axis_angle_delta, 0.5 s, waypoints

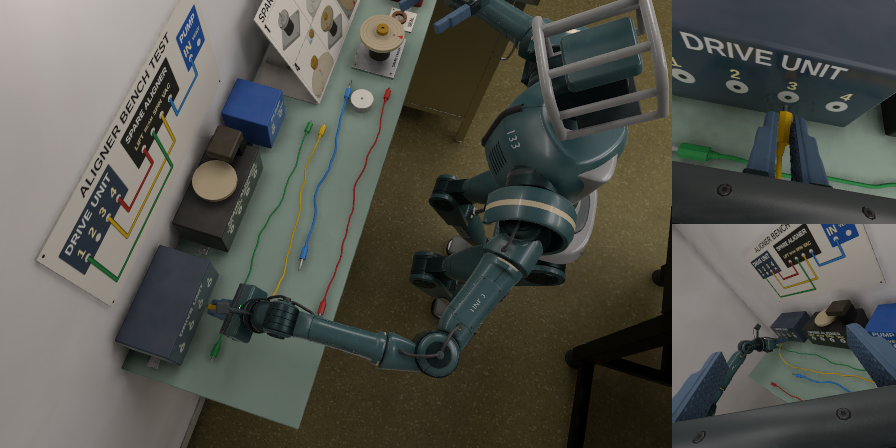R 371 -64 398, 62 77 -13, 68 -62 -39, 110. L 621 545 59, 77 -1 -64, -2 -100 -1, 13. Base. Camera 312 725 1229, 10 -36 -93, -95 -30 2

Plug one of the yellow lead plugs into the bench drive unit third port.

left position: 1.3 0.0 0.1; rotation: -0.03 0.30 0.95 0.4; gripper: 0.0
